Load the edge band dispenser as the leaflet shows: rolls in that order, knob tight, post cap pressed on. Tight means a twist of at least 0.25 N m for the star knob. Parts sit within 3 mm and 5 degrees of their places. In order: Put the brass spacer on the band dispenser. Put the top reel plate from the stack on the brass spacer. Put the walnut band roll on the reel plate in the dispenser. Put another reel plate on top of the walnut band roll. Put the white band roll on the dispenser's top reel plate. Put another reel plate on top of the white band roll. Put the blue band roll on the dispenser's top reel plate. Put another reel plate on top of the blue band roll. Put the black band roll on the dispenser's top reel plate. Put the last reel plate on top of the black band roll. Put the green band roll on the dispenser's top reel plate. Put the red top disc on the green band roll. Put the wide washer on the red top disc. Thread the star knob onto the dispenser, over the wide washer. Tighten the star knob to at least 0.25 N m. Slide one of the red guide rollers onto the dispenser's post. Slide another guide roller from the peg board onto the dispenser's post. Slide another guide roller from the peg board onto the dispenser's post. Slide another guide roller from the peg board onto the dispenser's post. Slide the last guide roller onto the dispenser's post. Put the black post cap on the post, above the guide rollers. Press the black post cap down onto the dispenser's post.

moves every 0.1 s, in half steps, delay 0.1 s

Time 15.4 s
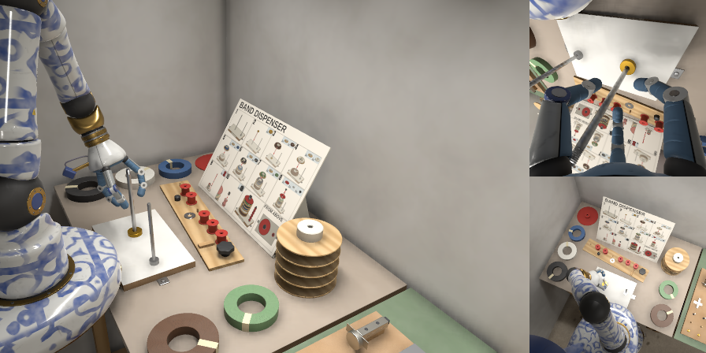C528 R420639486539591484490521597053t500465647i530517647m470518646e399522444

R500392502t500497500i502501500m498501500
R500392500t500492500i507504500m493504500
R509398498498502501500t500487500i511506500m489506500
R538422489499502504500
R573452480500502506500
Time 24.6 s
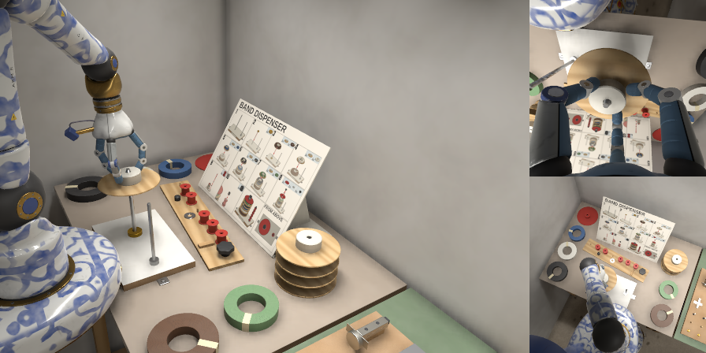C528 R419624486508600497487504599051t500462647i519511643m464519647e397516421

R488528505
R486528505499498498500m516489495
R488530505497498495500
R491532504498500493500t500511498m517491496
R493532504497500489500
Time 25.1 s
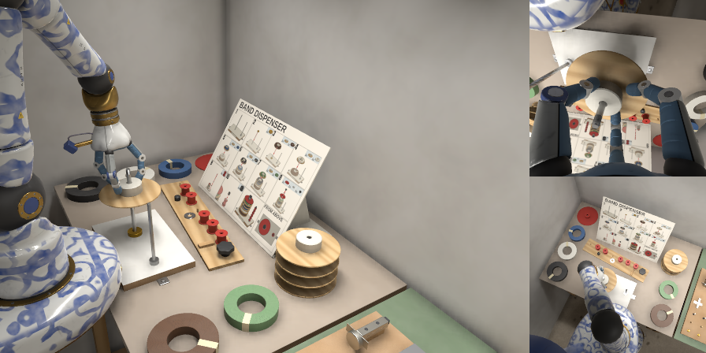C528 R417632487512599495487506599052t500462647i519511643m462518647e399517427

R493534502495500486500
R495534503495500486500m517490495
R495534503496500491500
R498536501498500493500
R498538500499500496500e499512537
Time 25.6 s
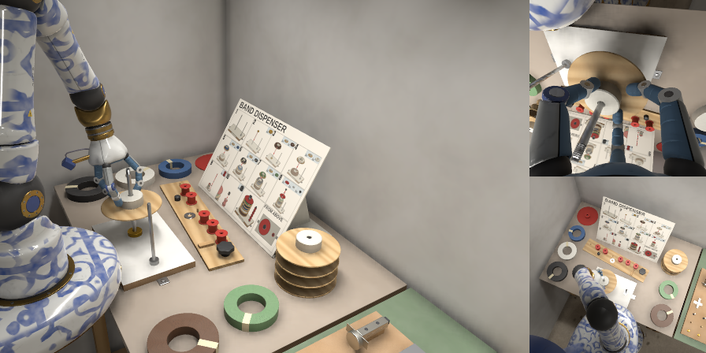C528 R416641487522597491488512599049t500463647i519511643m467519646e401520436

R498540501e499514537
R500540502
R500540500t500511497m510489496
R500540500
R500538500
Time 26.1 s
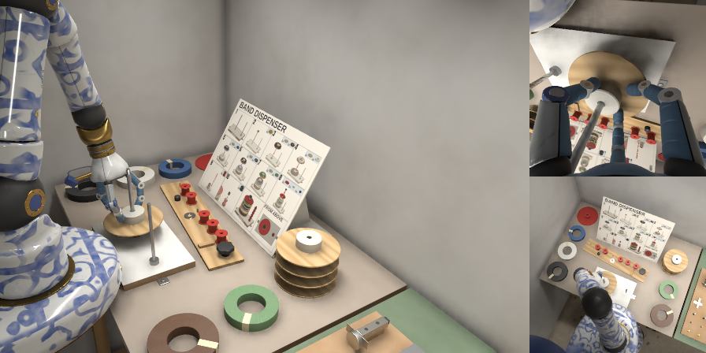C528 R416652487523597491488512599048t500463647i519511643m469519646e402523446

R500530500
R500520500
R496506501m509487496
R493496504
R491490504
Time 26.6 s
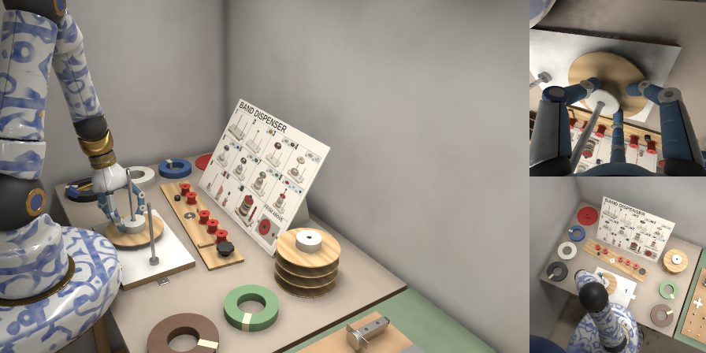C528 R416658487523597491488512599048t500463647i519511643m468519646e402526452

R491490504t500512497i499499500m510489496
hold
Rt500505499i500500501m507496499
R502498499t500501500i502501502m502499501
Rt500499501i504503503m499501502
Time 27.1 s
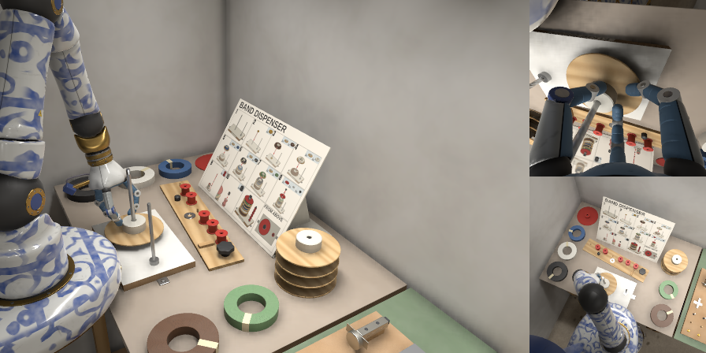C528 R414657488523597491488512599033t500473645i519511643m479513643e402526451

R502496499t500497501i506503502m496502502
R502486499t500497501i505503502m495502502
R502472500t500497501i504502501
R500454500t500496501i505503501m495502501
R498438500
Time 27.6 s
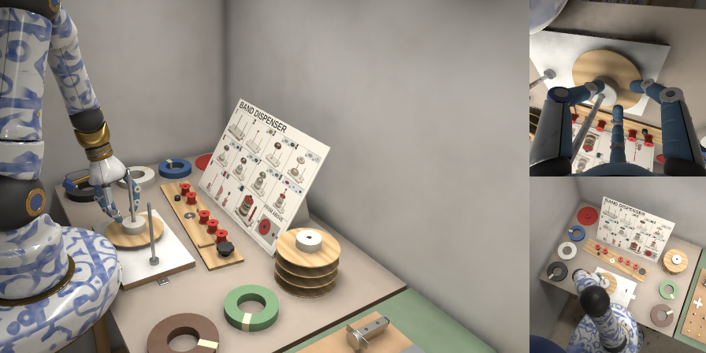C528 R414652488523597491488512599043t500470646i525514646m475515646e402524448

R498420500
R498408501
R498404500
R498404501
R500412502
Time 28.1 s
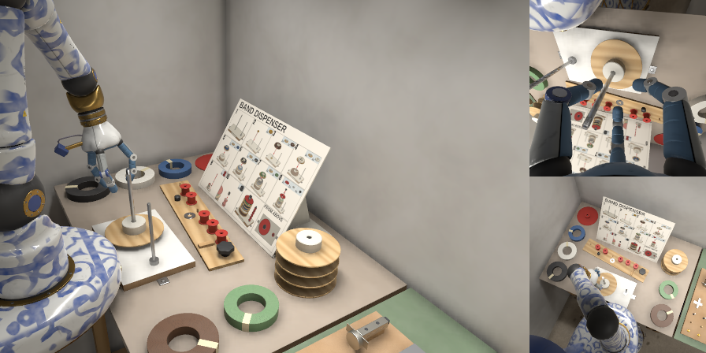C528 R414629488523597492487511599050t500467647i528516646m472516646e398518431

R500424500
R500444500
R500462500
R500480500
R500494500
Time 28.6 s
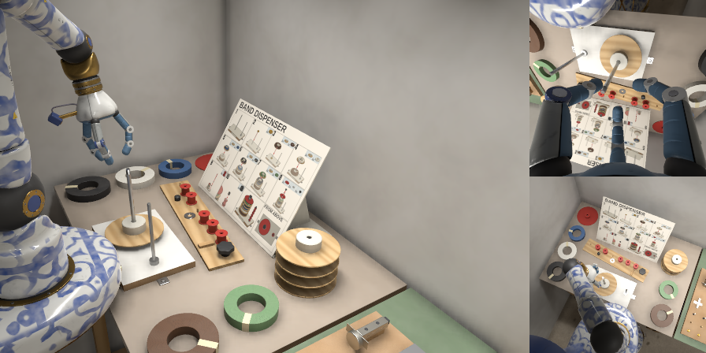C528 R413613488523597492488511599050t500467647i528516646m472516646e395516420

hold
hold
Rt500496501i504502501m496502501
Rt500479503i520511503m480511503
Rt500454499i541523499m459524499
Rt500436485i552530490m448530490
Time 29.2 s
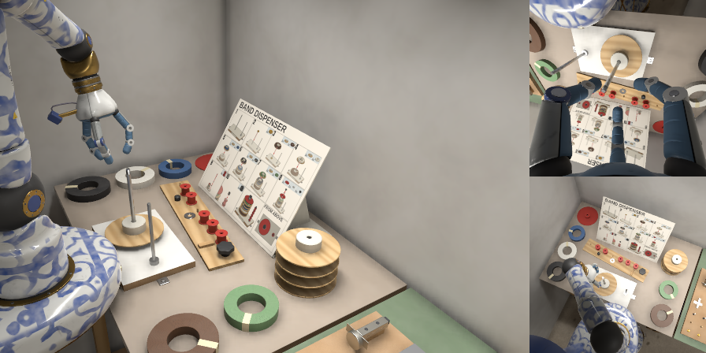C528 R413613488523597491488512599060t500461648i533519648m467519648e395516420

Rt500448481i544526484m456526484
Ri527516485m472516485
Rt500486489i518510486m482510486
hold
Rt500493494
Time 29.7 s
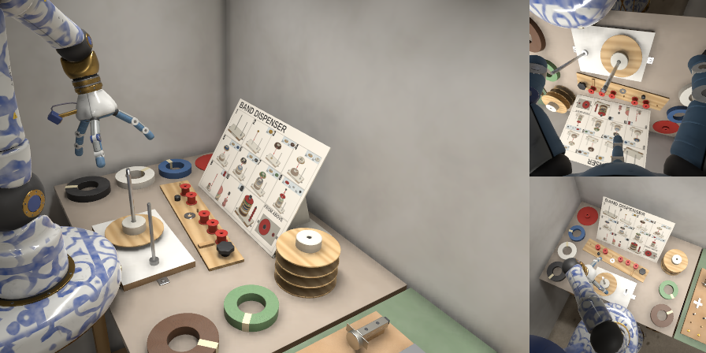C528 R413613488523597491488512599142t500398634i589551634m410552634e395516420

Rt500507505i498499501m501499501
R507500489502506500500t500512509i492496505m508496505
R519500474504514501500i488494508m511494508
R533498451506524501500t500506505i489494508m511494508
R546496433507534504500t500504503i496498504m504498503
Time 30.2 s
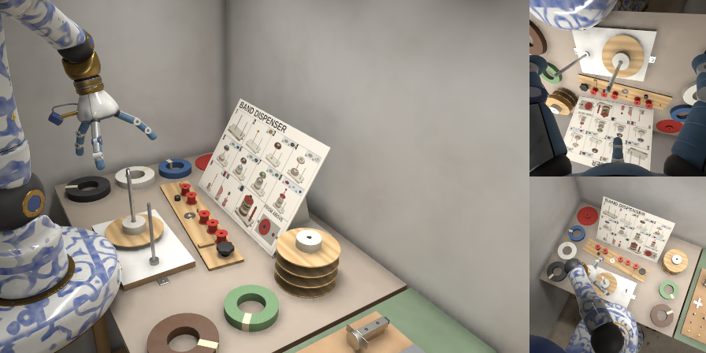C528 R415613486523597491492510599142t500402636i588551634m412551634e395516418

R556496419509542504500t500503503i496498504m505497504
R562498411509546504500t500501500i499499500m502499501
R565502409509546504500t500504502i494496503m507496504
R564506413507546504500t500501500i498499501m500499500
R566512420507546504500t500504502i495497503m504498502
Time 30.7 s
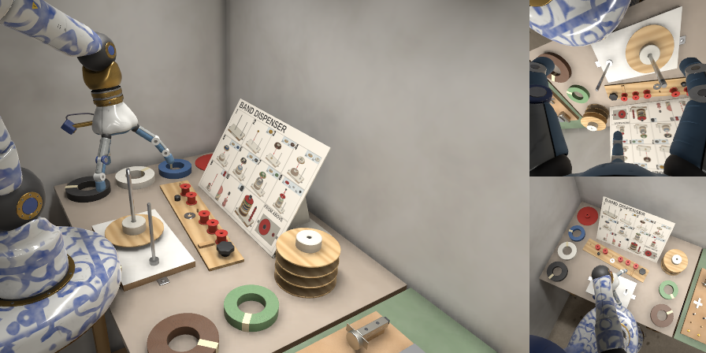C528 R431613464515599493530502595142t500406639i580546640m420546640e389517401

R567518422505546503500t500506503i491495505m507496504
R567524422503546503500t500509504i487493506m512494505
R567532422503546503500m510494505
R563542425503544503500t500495498i508505496m494504497
R558548428501540502500m490506496
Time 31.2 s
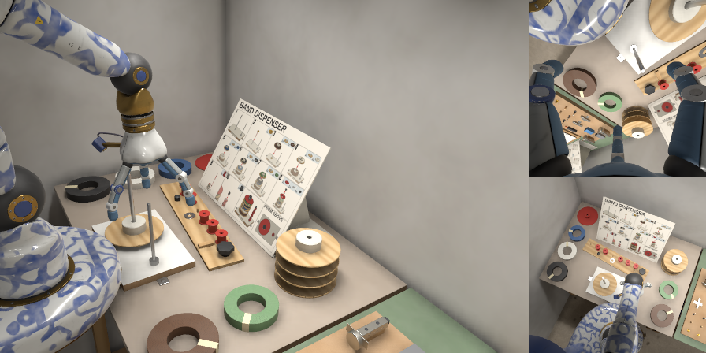C528 R449618443508600495567499574142t500415643i568540646m430540645e388517401

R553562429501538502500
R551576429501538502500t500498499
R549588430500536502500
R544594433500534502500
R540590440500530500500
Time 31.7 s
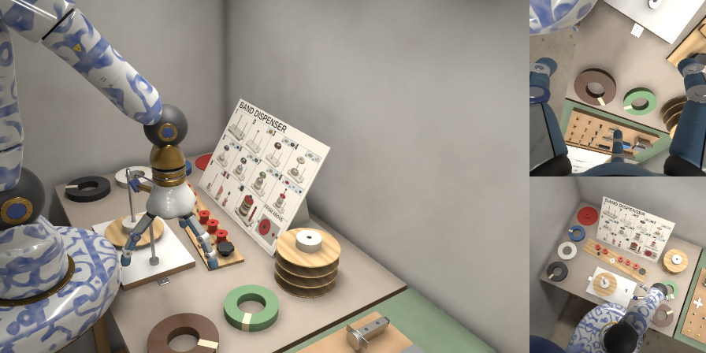C528 R463637424501600496589501546142t500407640i580546641m421546641e405517415

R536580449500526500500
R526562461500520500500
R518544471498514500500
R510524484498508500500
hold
